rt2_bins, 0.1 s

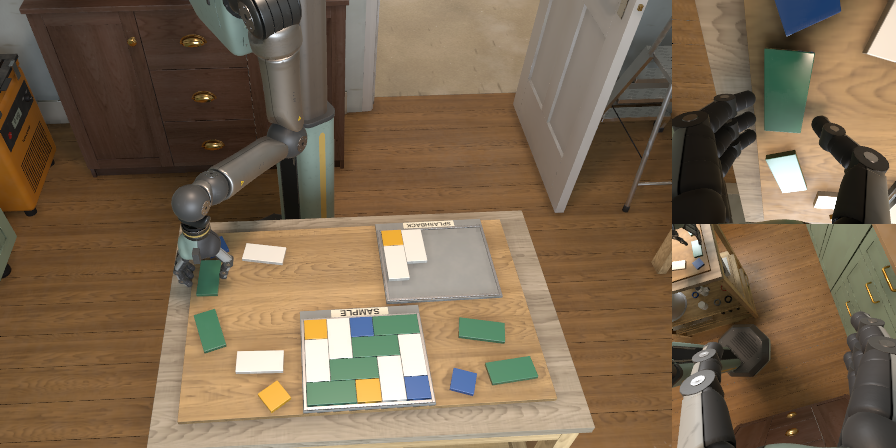R 318 -376 1332, 40 46 -80, 74 -67 -1, 126, tips 0 -75 145, 23 74 147, 0 74 147, -23 74 147. L 378 407 895, 2 0 -100, -86 51 -2, 58, tips 0 39 145, 23 -37 147, 0 -37 147, -23 -37 147. Base. Camera 597 1315 2063, -36 -56 -75, -84 54 0

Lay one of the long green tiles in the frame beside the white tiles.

0 128 128 128 128 128 128 0 128 128 128 128 128 128 128 128 128 128 128 128 128 128 127 127 129 128 136 128 128 128 128 128 128 128 128 128 128 128 128 128 128 128
